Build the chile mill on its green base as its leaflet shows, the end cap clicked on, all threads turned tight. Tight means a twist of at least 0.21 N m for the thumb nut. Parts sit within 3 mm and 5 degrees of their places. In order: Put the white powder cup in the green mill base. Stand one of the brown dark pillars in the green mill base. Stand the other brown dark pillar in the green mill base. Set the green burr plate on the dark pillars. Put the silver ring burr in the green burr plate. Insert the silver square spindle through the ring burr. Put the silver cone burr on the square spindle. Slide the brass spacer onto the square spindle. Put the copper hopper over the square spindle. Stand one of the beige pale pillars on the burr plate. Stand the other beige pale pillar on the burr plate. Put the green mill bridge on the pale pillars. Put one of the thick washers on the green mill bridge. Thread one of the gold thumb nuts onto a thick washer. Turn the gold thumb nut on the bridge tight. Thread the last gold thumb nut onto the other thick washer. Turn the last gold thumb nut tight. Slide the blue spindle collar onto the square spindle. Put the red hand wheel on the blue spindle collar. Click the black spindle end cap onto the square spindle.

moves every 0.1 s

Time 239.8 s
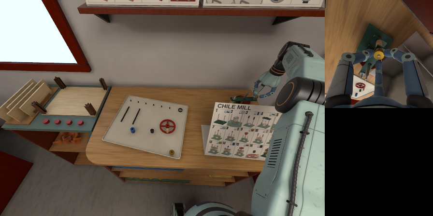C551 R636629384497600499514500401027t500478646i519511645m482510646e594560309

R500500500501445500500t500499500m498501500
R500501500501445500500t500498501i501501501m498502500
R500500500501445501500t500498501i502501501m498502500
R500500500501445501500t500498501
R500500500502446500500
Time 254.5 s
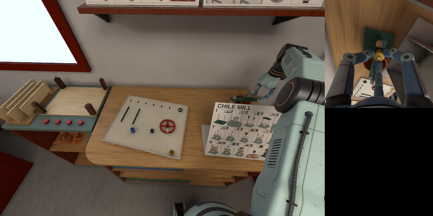C551 R635632384497600500478499402025t500480646i518511646m482510646e594560309

R500494500501453500500
R501497500501444500500
R501500500501442500500t500498500i502500500m498502500
R500500500501442500500i502500501
R500500500502441501500t500498501
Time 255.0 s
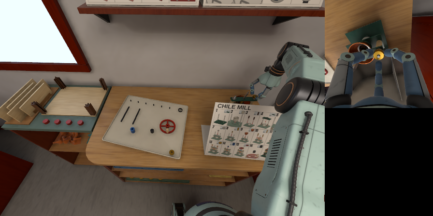C551 R636630384497600499575502434030t500476646i520512646m480511646e594560309

R500500500502441501500i502501501m499501501
R500500499501441500500
R500500500501441500500
R500500500502442500500
R500500500502441500500
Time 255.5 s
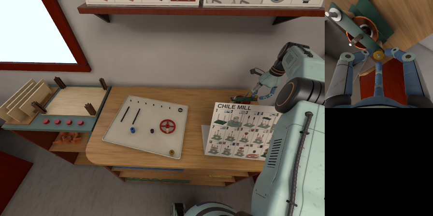C551 R636630384497600500593503538033t500475647i521512647m479512647e594560309

R500499500501441500500
R500500500501442500500
R500501500502441500500
R500500500502440500500
R500500500501441500500
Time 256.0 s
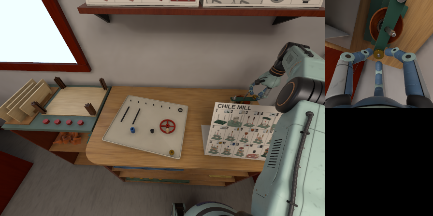C551 R636630384497600500507500600033t500475647i521512647m479512647e594559309

R500500500501442500500
R500500500501441500500
R500500500501441500500
R500500500502441500500
R500500500502442500500
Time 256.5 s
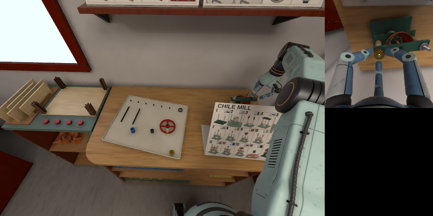C551 R636630384497600500414497551033t500475647i521512647m479512647e594560309

R500500500501441500500
R499504500501441500500
R499508500501445500500
R499506500501465500500
hold
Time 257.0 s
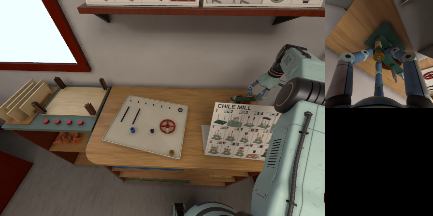C551 R635633384497600499405497467033t500475647i521512647m479512647e594560309

hold
R500500500500500500500
hold
Rt500506500i496497500m505497500
hold
Rt500506500i495497500m505497500
Rt500501500i495497500m505497500
Rt500502499i498499499m502499499
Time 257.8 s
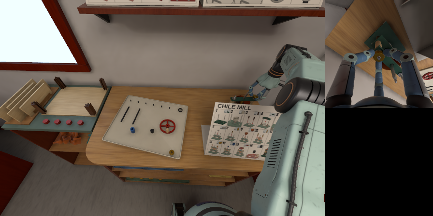C551 R635632384497600499406497467024t500480647i518510648m483510648e594560309

Rt500510495i489494494m511494494
Rt500519491i479488487m520488487
Rt500523488i473485482m526485482
R500499500500504500500t500520490i477487485m523487485
R500499500500523500500t500515493i481489489m518489489
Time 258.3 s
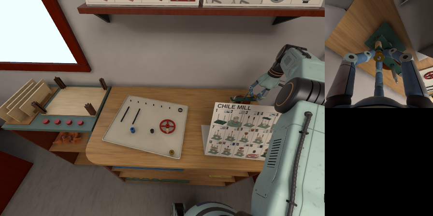C551 R635633384497600499403497474020t500482646i517509646m485510646e594560309

R499499500499543500500i481490489
R499499500499551500500m518488489
R500499500499553500500t500517491i478489487m520487487
R500499500498554500500t500519490i476488485m523485485
R500499500498554500500t500521489i474486483m525484483
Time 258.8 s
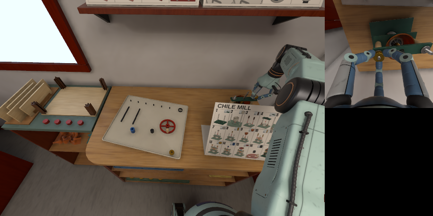C551 R635633384497600499424498566020t500482646i517509646m485509646e594560309

R499499500499554500500
R499499500499553500500
R500499500499553500500
R500499500499554500500
R500499500499554500500
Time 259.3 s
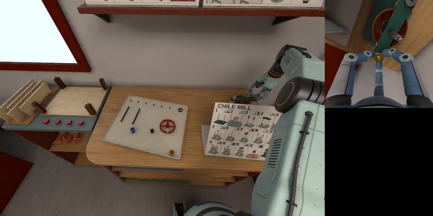C551 R635633384497600500516501599020t500482646i517509646m485509646e594560309

R500499500499550501500
R499499500499531501500
R499499500499511500500t500516493i480491489m518487489
R499499500500502500500t500515492m517487489
Rt500517491i478490487m519486487
